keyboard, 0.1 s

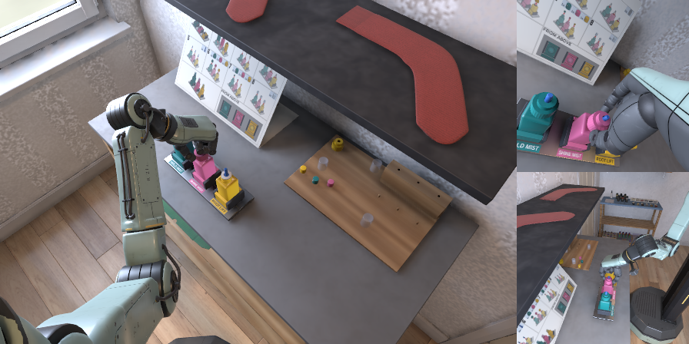R -162 753 561, 1 100 -2, 87 0 50, 18, tips 20 31 148, 20 83 150, 8 54 76, -14 51 67. Base. Camera 888, -1 83 55, 100 1 0

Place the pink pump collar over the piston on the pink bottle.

> s1 q9 z4
